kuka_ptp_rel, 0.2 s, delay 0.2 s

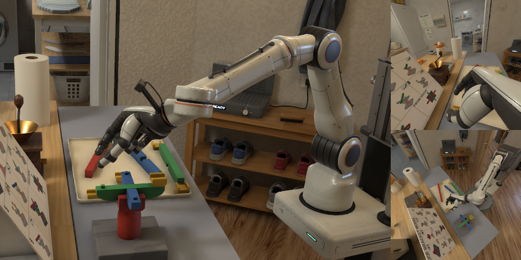R joints -14 20 88 -78 77 129, 766 -25 139, 65 -10 -75, -17 -99 -1, 28, tips 21 32 177, 22 101 178, 9 62 105, -14 57 93, -30 56 84. Torso joints 405. Base. Camera 1127 1222 709, -41 -84 -35, -91 41 7

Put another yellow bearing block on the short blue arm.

PTP_REL {A1 0.53, A2 1.29, A3 1.62, A4 -0.84, A5 -2.27, A6 3.43}
GRIP(27.5)
